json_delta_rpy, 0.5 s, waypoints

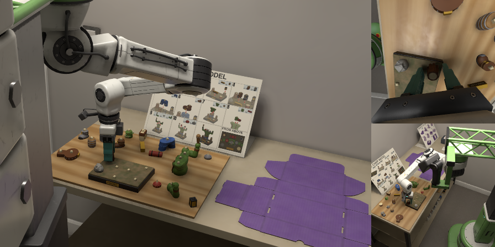R 675 -46 898, 0 0 -100, 100 2 0, 47. Base. Camera -626 -253 1651, 90 -3 -43, 0 -100 7

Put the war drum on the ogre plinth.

{"arm": {"position": {"x": 30.0, "y": 0.0, "z": 40.0}, "rotation": {"roll": 0.3, "pitch": -0.1, "yaw": 0.5}}, "base": {"forward": 0.0, "left": -0.1, "turn_left": 0.0}}
